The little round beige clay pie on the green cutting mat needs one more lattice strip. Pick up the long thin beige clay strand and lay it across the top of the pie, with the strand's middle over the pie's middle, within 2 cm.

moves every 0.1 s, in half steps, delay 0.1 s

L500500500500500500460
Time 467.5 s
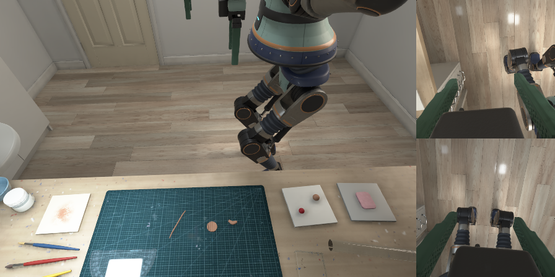C547 R481577487499600500499500600080e500529554 L517579407501600500499500600080e573529365

L495502488500496502460
L487508470498492501460
L478514449497486503460
L469518428497480505460e517516496
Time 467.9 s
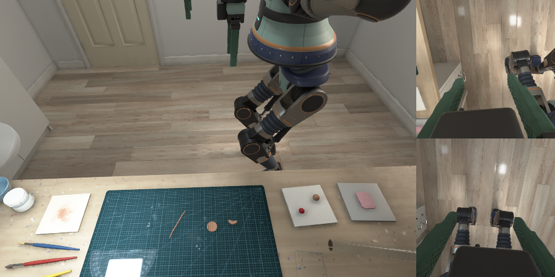C547 R481577487499600500499500600080e500529554 L515581401499600499493501600052e574534363

L464524414494476507462e524494502
L462528406494474509500
L461532403494472509500
L461536403494472509500
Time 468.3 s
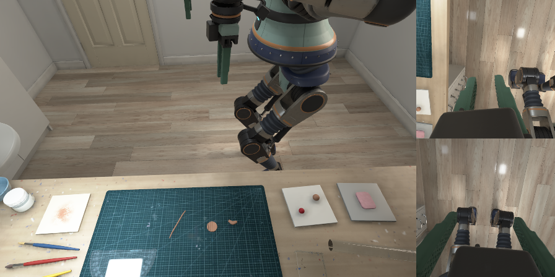C547 R481577487499600500499500600080e500529554 L506586382494600496474503596016e577534364

L460540405492472508500
L460542405492472508500
L460544405494472509500
L460546405493472511500
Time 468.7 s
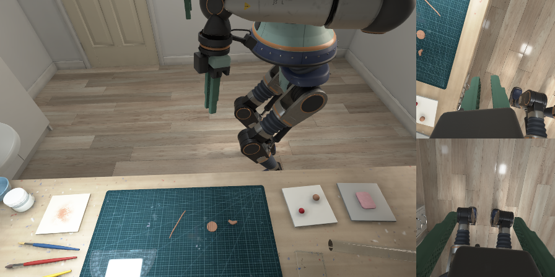C547 R481577487499600500499500600080e500529554 L498595361490599490454504589014e575538363

L461548410491472510500
L461550410492470508500
L461552411494472509500
L463558412494472509500
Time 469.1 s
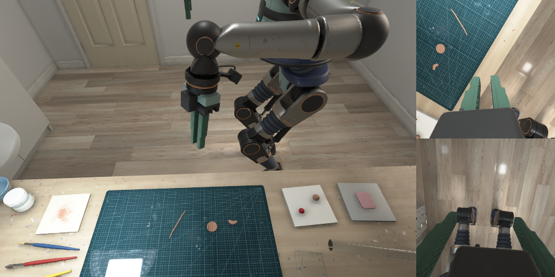C547 R481577487499600500499500600080e500529554 L489606342487598483436504577014e568553361

L464560414491472510500
L464564416491470510500
L467566421492472508500
L469570426494472509500
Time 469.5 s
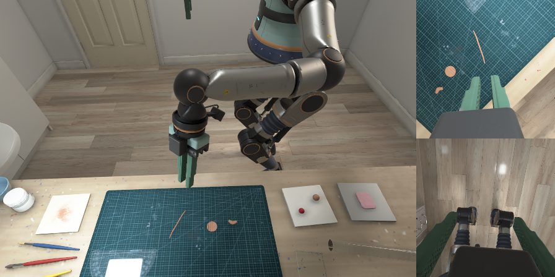C547 R481577487499600500499500600080e500529554 L482620324485596477421503561014e556570365

L475572438494474509500
L481568454492478506500
L487556470494484507500
L491542485497488505500
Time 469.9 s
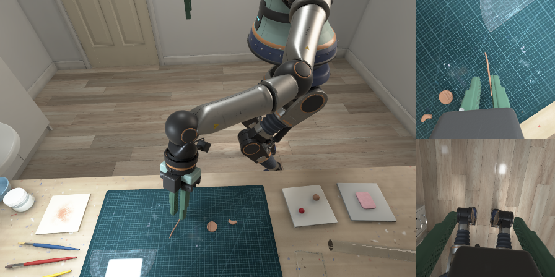C547 R481577487499600500499500600080e500529554 L477635314485595471412500547014e546577370

L498526493497492503500
hold
hold
hold
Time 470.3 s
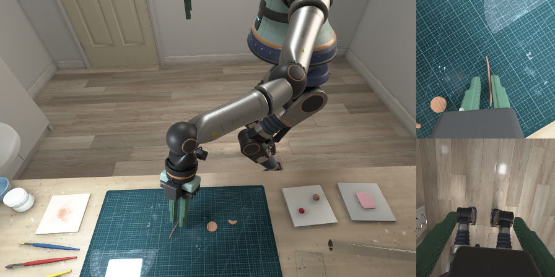C547 R481577487499600500499500600080e500529554 L477638313485594469410500544014e545578371

hold
L498502501
L496506501
L495510503
L495510503
L498508501
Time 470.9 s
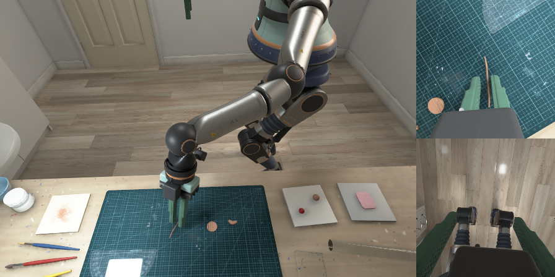C547 R481577487499600500499500600080e500529554 L476639313485594469410500544014e544579372

L498508501
L500508500
L500508500
L500508500
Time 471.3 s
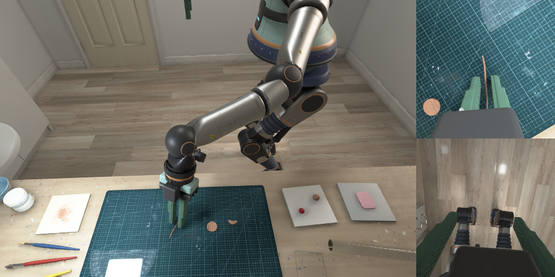C547 R481577487499600500499500600080e500529554 L476641313485594469410500544014e544579372

L500508500
L500500500
hold
hold
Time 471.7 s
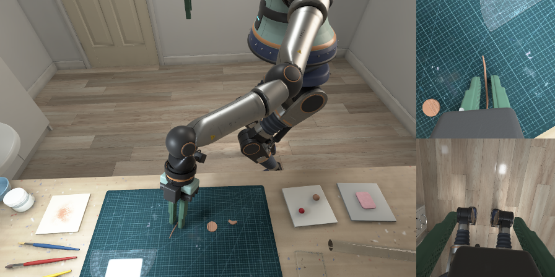C547 R481577487499600500499500600080e500529554 L476641313485594469410500544014e544579372

hold
hold
hold
L500500500500500500492
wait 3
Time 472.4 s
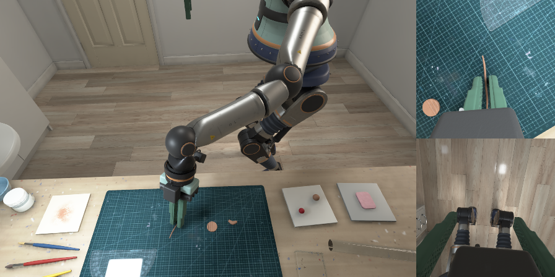C547 R481577487499600500499500600080e500529554 L476641313485594469410500544003e544579372

hold
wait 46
L500496500
L500490500
L500478500
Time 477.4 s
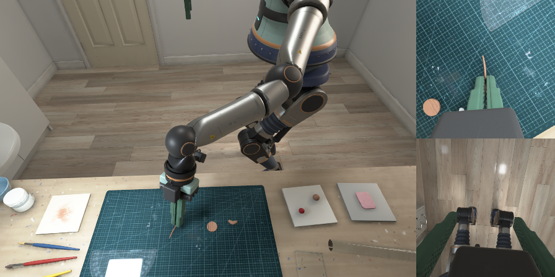C547 R481577487499600500499500600080e500529554 L476640313485594469410500544003e544579372

L498466500
L498460500
L500460500
L500472500
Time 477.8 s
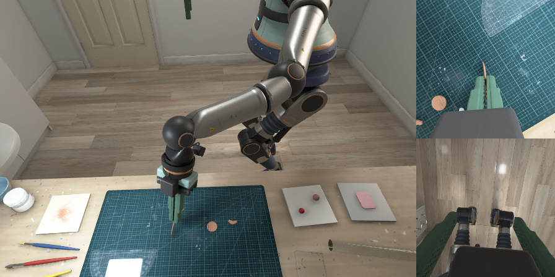C547 R481577487499600500499500600080e500529554 L476632313485594469410500544003e545577370

hold
hold
hold
hold
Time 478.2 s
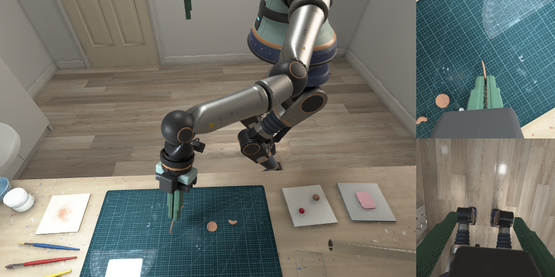C547 R481577487499600500499500600080e500529554 L476631313485594469410500544003e545576370

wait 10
L517498498
L538498495
L558498492
L568500493
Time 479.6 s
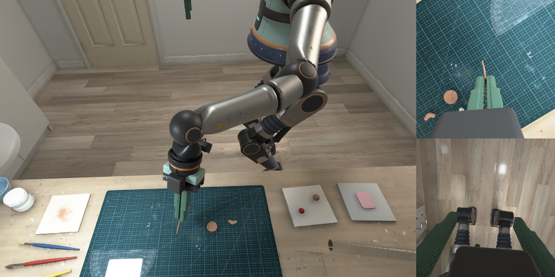C547 R481577487499600500499500600080e500529554 L483631312485594469410500544003e554575367

L572500492
L568502493e563416473
L557514494
L549528496
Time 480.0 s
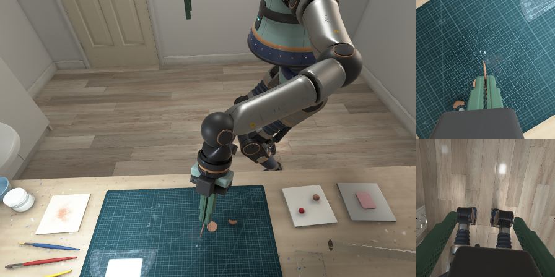C547 R481577487499600500499500600080e500529554 L497632311485594468410500544003e568559361

L531536500
L515534500
L504528501
L500518500
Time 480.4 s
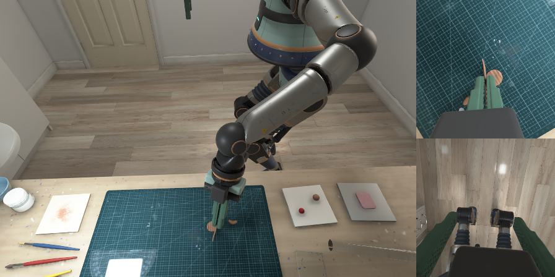C547 R481577487499600500499500600080e500529554 L501639311485594469410500544003e568556361

L500508498
hold
L500500500
hold
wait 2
